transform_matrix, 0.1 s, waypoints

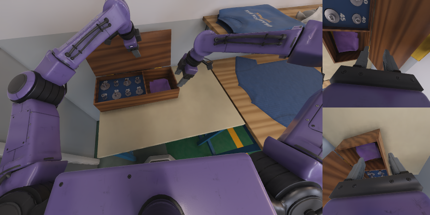R 528 -142 181, 14 30 -94, -99 1 -14, 68. L 660 68 268, 44 -12 -89, 90 12 43, 42. Base. Head -6 60. Camera 116 -6 607, 50 -5 -87, -10 -100 0
right matrix: 0.037 -0.990 0.139 0.528 -0.953 0.007 0.302 -0.142 -0.300 -0.144 -0.943 0.181; gripper: 0.068
left matrix: -0.054 0.896 0.441 0.660 0.986 0.118 -0.118 0.068 -0.158 0.429 -0.889 0.268; gripper: 0.042
base: 0.000 0.000 0.000
head: -0.098 1.050

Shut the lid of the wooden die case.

right matrix: -0.022 -0.993 0.114 0.474 -0.945 0.058 0.323 -0.172 -0.328 -0.100 -0.939 0.185; gripper: 0.080
left matrix: -0.045 0.863 0.504 0.695 0.991 0.102 -0.085 0.098 -0.125 0.495 -0.860 0.316; gripper: 0.045
head: -0.111 1.047
